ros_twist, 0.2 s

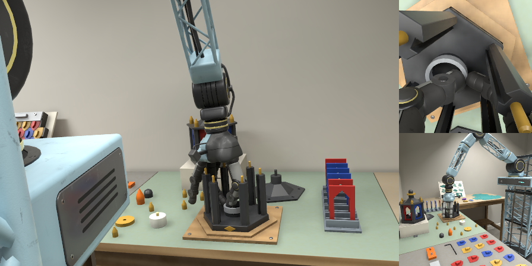R 714 -181 59, -5 -7 -100, 63 77 -8, 0, tips 0 -13 176, 30 99 175, 0 10 178, -30 100 175. Camera -205 -253 423, 97 13 -20, 12 -99 -8

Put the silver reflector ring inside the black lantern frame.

twist: {linear: {x: 0.000, y: 0.000, z: 0.000}, angular: {x: 0.00, y: 0.00, z: 0.00}}
gripper: {position: 0.001}
thumb: {thumb_x: 0.000, thumb_y: -0.018, thumb_z: 0.003}
index: {index_x: 0.000, index_y: 0.005, index_z: 0.000}
middle: {middle_x: 0.000, middle_y: 0.021, middle_z: 0.005}
ring: {ring_x: 0.000, ring_y: 0.000, ring_z: 0.000}
